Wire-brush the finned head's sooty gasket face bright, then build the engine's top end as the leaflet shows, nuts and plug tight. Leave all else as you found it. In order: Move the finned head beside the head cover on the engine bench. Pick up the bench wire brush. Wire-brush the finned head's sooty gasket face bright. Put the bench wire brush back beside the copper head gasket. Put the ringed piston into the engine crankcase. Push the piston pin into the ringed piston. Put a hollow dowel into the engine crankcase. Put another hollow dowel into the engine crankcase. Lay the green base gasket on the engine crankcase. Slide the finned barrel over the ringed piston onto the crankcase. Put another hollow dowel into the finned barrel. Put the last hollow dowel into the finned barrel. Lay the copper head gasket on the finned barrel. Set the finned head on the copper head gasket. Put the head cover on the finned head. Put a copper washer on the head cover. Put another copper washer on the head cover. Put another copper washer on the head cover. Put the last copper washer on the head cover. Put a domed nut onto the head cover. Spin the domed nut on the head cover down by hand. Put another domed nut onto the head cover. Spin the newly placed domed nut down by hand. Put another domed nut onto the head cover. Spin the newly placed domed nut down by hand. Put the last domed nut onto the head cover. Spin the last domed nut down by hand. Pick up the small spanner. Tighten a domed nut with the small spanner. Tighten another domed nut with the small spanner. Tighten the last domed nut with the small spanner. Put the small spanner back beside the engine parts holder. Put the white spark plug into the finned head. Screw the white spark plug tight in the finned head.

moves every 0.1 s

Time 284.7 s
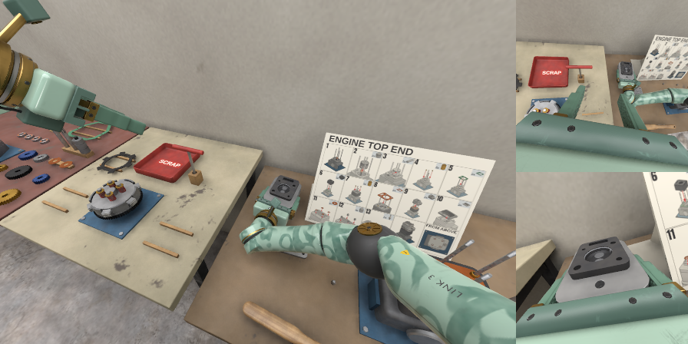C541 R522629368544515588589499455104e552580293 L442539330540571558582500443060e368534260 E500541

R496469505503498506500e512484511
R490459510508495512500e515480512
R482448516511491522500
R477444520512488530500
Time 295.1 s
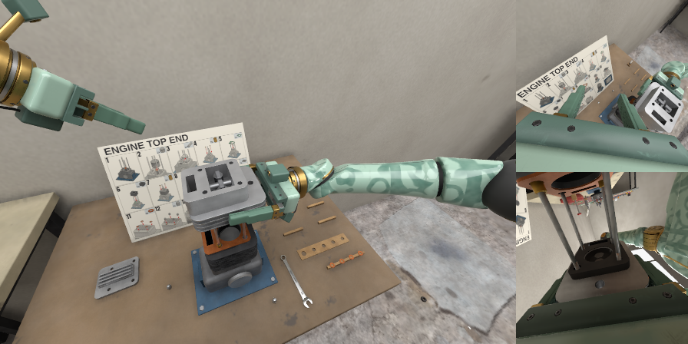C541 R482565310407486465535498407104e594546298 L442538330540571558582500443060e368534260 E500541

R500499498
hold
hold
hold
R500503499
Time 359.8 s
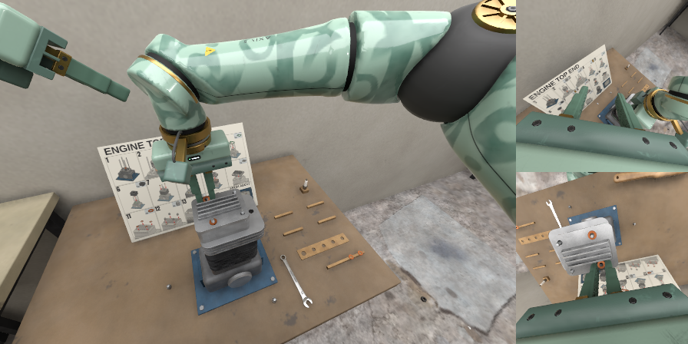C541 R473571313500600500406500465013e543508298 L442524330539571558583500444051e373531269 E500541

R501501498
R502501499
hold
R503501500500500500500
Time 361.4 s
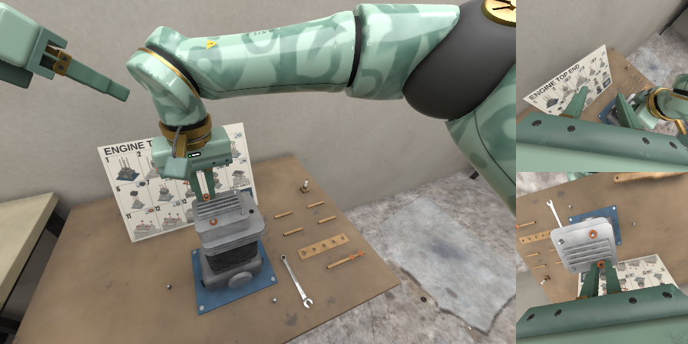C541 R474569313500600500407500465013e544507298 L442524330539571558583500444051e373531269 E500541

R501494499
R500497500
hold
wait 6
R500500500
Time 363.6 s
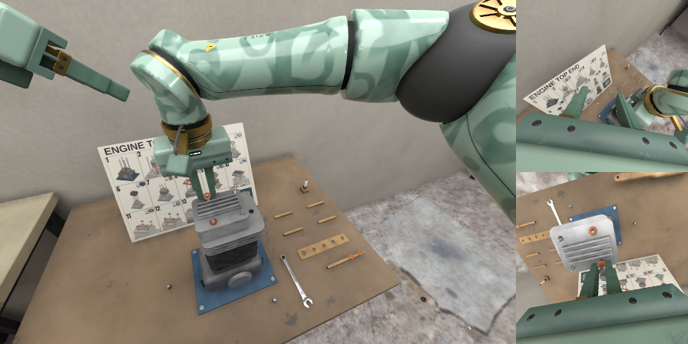C541 R474570315501600498406500465013e543508298 L442524330539571558583500444051e373531269 E500541

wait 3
R500497499
R500495499
R500494499
R500495500
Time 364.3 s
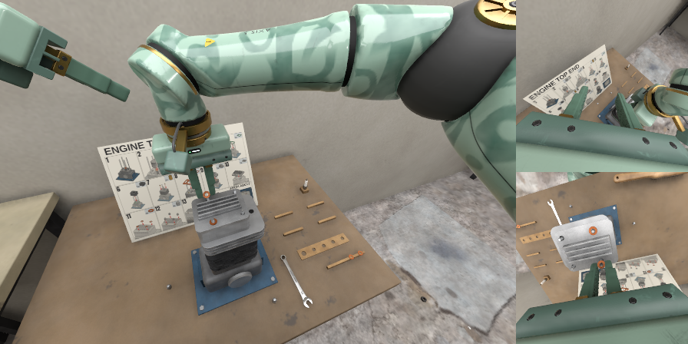C541 R473569315500600499406500465013e543507298 L442524330539571558583500444051e373531269 E500541

R500496500
hold
hold
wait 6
R501500499
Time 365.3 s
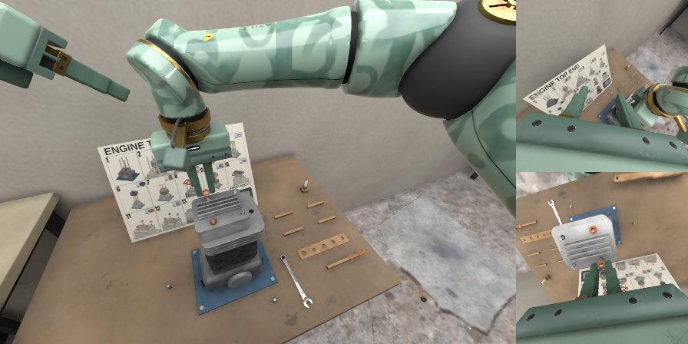C541 R473568315500600499406500465013e543506298 L442524330539571558583500444051e373531269 E500541

R501501499
R500502499
R500503500
R500503500
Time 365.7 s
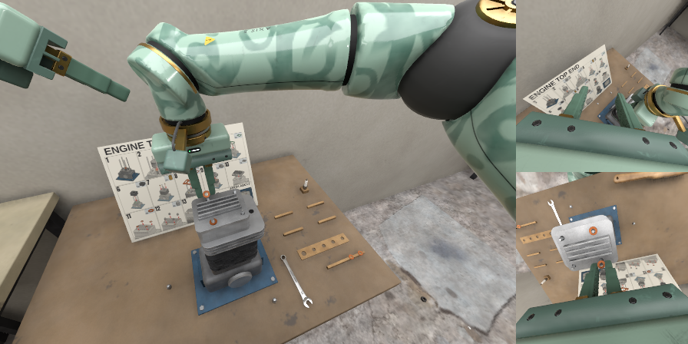C541 R473569315501600499406500465013e543507298 L442524330539571558583500444051e373531269 E500541

R500503500
R500503499
R500503499
R501503500
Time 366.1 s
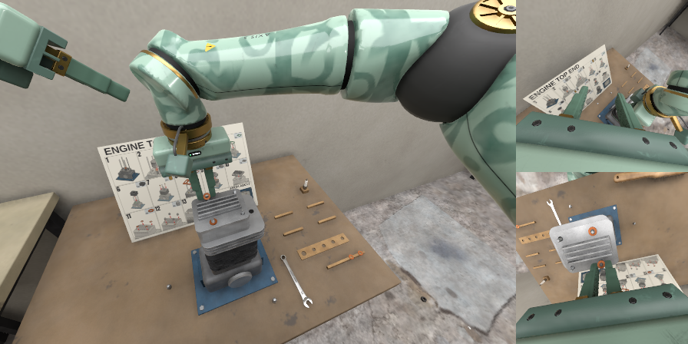C541 R473570315500600499406500465013e543508298 L442524330539571558583500444051e373531269 E500541

R501503500
R500503500
R500503500
R500500500
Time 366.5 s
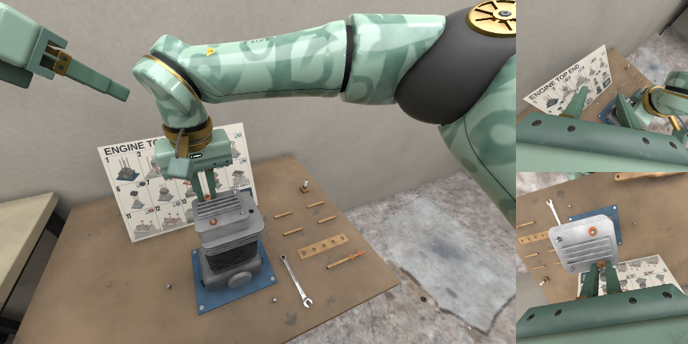C541 R474571315501600498406500465013e543508298 L442524330539571558583500444051e373531269 E500541

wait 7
R500500501
R499501501
R499501501500500500500
R498501500
R498501499
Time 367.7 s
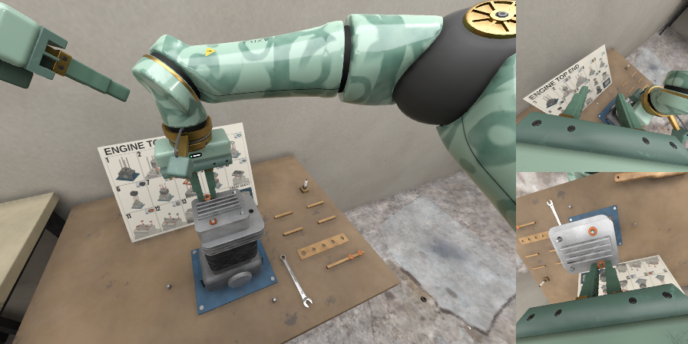C541 R473571315501600498406500465013e543508298 L442524330539571558583500444051e373531269 E500541

R499501498
hold
R501501498
hold
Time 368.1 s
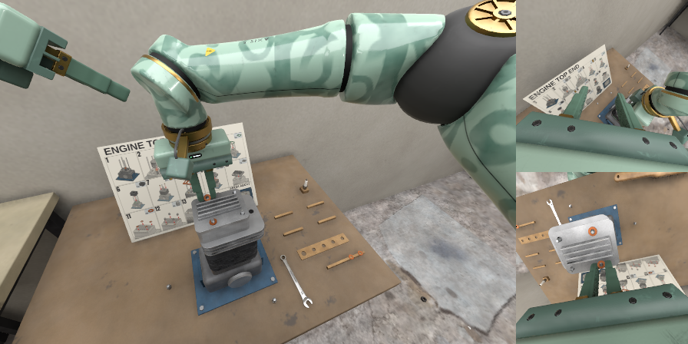C541 R474571315501600499406500465013e543508298 L442524330539571558583500444051e373531269 E500541

R502501499
hold
R502501500
R502501501
R501501502
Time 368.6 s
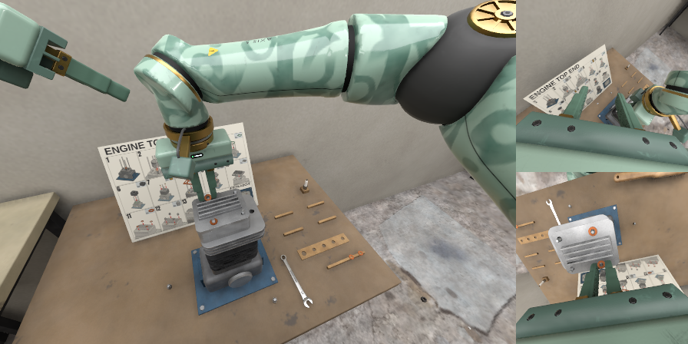C541 R474571315500600498407499464013e544508299 L442524330539571558583500444051e373531269 E500541

R500501502
R499502502
R498501501
R498501500
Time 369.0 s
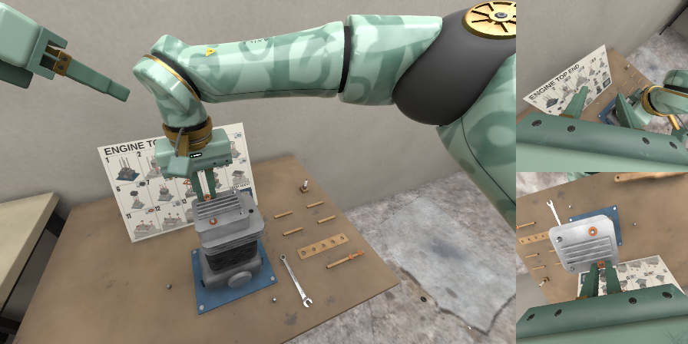C541 R473571315501600498407500465013e542509299 L442524330539571558583500444051e373531269 E500541

R498501499
R499502498
R500501497
R501501497
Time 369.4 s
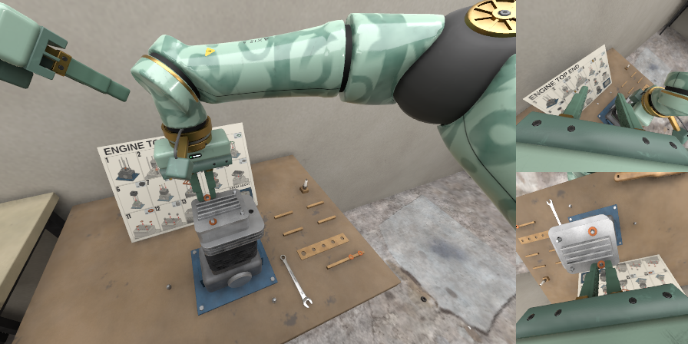C541 R473571315501600499406500465013e543508298 L442524330539571558583500444051e373531269 E500541

R502501497
R502501498
R503501499
R502501501
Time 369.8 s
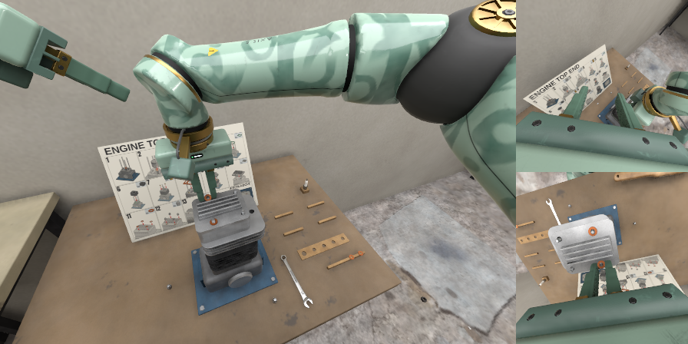C541 R474571315500600499407500464013e544508298 L442524330539571558583500444051e373531269 E500541

R502501502
R501502502
R499501502
R498502502
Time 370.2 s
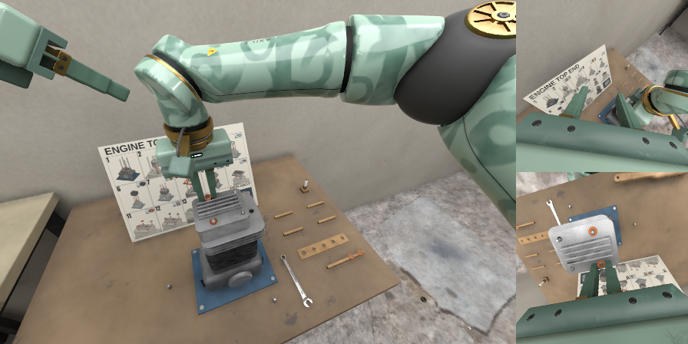C541 R473571315501600498407500464013e543509299 L442524330539571558583500444051e373531269 E500541

R497501501
R497501500
R498501498
R499501497
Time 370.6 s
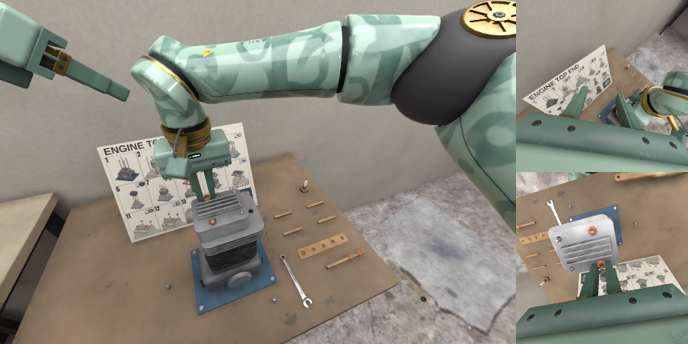C541 R473571315501600498406500465013e542508298 L442524330539571558583500444051e373531269 E500541

R500501496
R501501496
R502501496
R503500497
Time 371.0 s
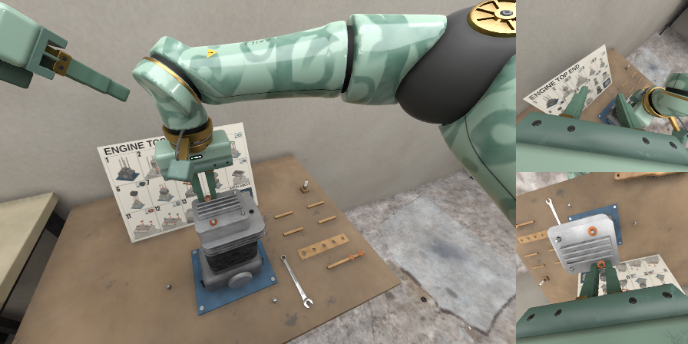C541 R474572315500600499407500465013e544508298 L442524330539571558583500444051e373531268 E500541

R503501499
R503501500
R502501502
R501501501
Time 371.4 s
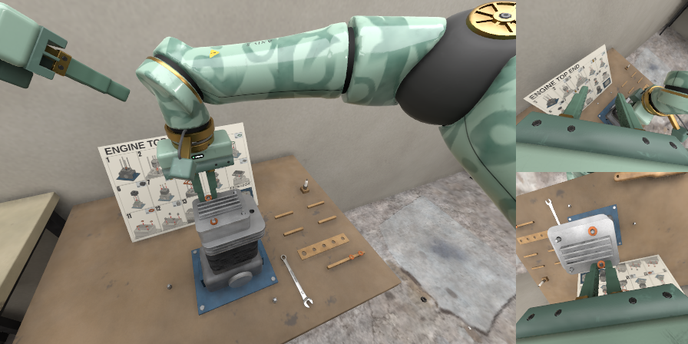C541 R474572315500600498407499464013e544509299 L442524330539571558583500444051e373531269 E500541

R500501499
hold
hold
hold
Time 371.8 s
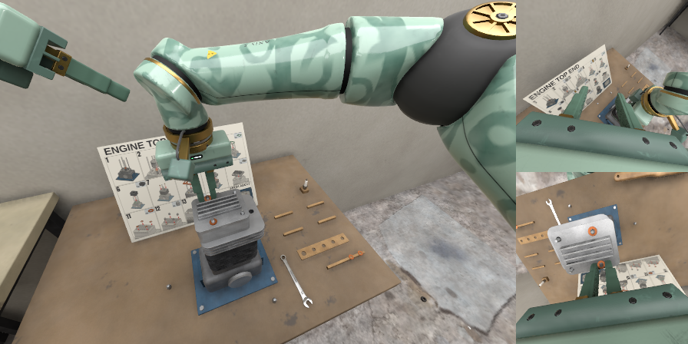C541 R474572315500600498406500465013e543509298 L442524330539571558583500444051e373531269 E500541

R500500499500500500510
R500499499500500500509
hold
R500497499
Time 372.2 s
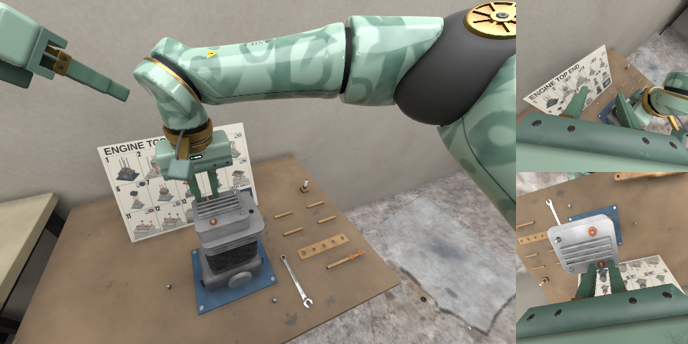C541 R473572315501600498406500465022e543509298 L442524330539571558583500444051e373531269 E500541

R500491499
R503483499500502500500
R514478500500511500500
R527477501500521500500
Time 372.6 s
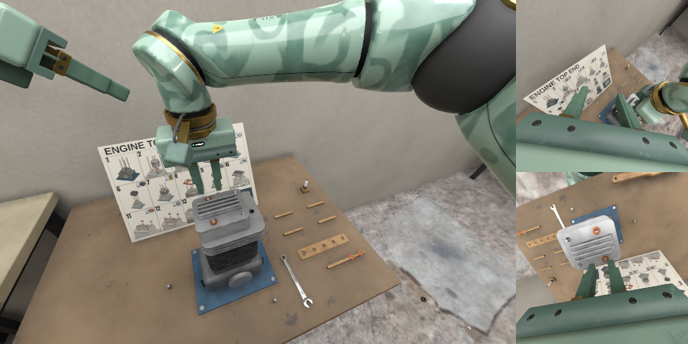C541 R477565315501600498403500475022e546505297 L442524330539571558583500444051e373531269 E500541

R537484501500530500500
R543494502500534500503
R545503503500536500500
R546508503500537500500
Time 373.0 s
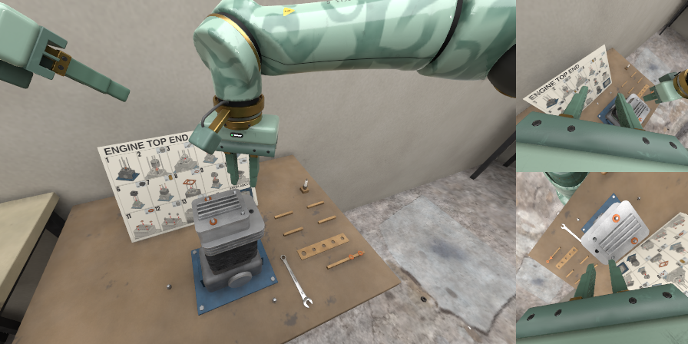C541 R493563316500600499401500517025e562502298 L442524330539571558583500444051e373531269 E500541

R547514504501538500500
R548519505501538500500
R548526506500538500500
R548532507500539500500
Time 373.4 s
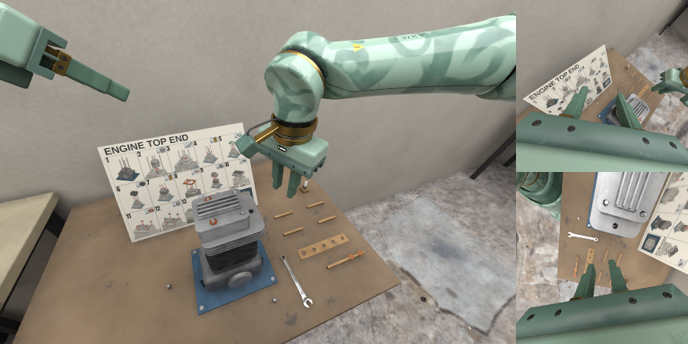C541 R515573319500600500430500572025e581507297 L442524330539571558583500444051e373531269 E500541

R547538508501539500500
R546542507501539500500
R545544505500539500500
R544546503500540500500
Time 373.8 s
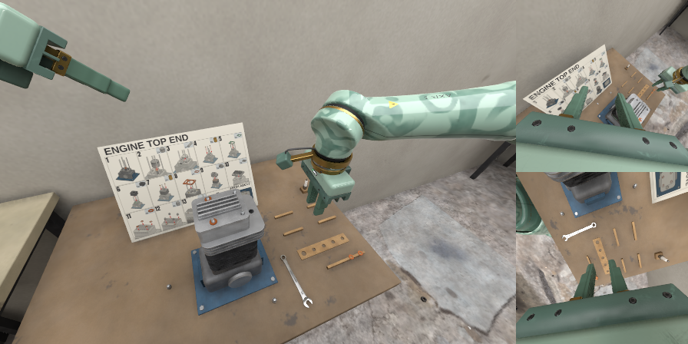C541 R534591321500600500480500598025e597518294 L442524330539571558583500444051e373531269 E500541

R541545500501539501500
R538544498501539501500
R536544495501540501500
R534542494500539500500
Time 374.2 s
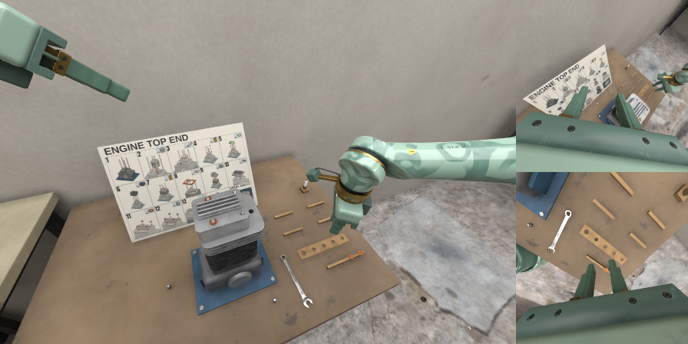C541 R548607321500600500530500595025e609531288 L442524330539571558583500444051e373531269 E500541

R532540491500539501500
R529537489501539501500
R525532488501535501500
R520526490500529501500
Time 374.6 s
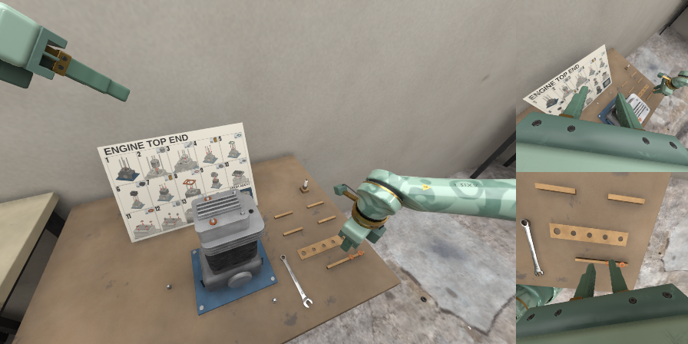C541 R562625316500600501579500561025e618541280 L442524330539571558583500444051e373531269 E500541

R515519491500523500500
R511514492500518500500
R508510494500513500500
R506507496500509500500
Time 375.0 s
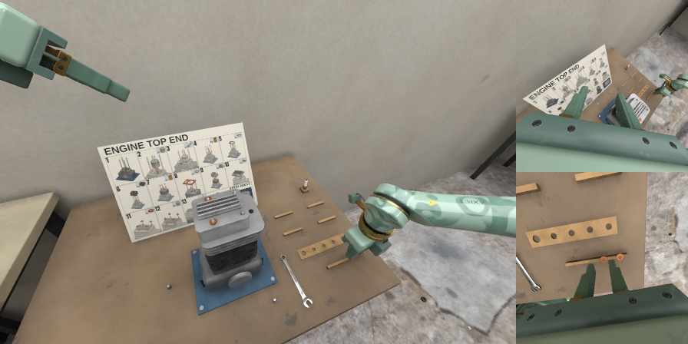C541 R566631313500600500592500540025e621546276 L442524330539571558583500444051e373531269 E500541

R504504498500506500500
R502502498500504500500
hold
R500500499
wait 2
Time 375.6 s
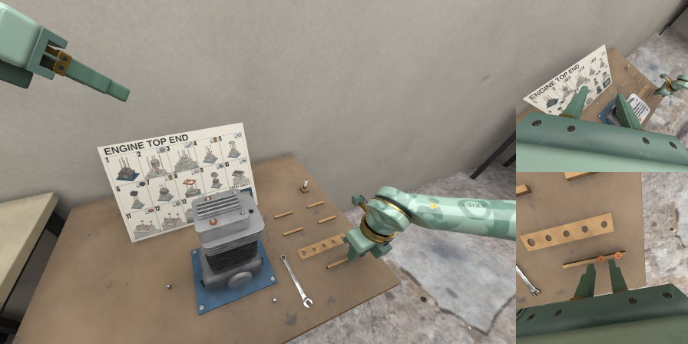C541 R567632312500600500593500536025e622546275 L442524330539571558583500444051e373531269 E500541

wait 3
R500501500
R500503500
R500504500500501501500
R500504501
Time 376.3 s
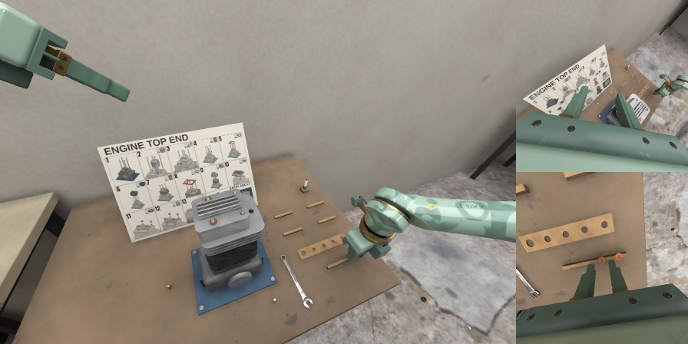C541 R567633313499600500594500535025e621547275 L442524330539571558583500444051e373531269 E500541

R500504501
R500505500
R500505499
R500504499
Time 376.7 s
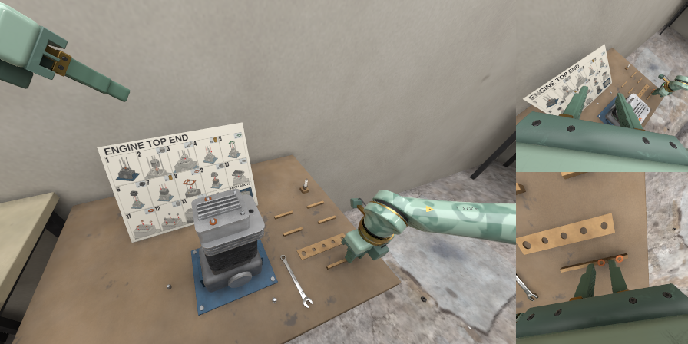C541 R567635313499600500594501535025e621548276 L442524330539571558583500444051e373531269 E500541

R500504500
R500503500
R500502500
R500502499
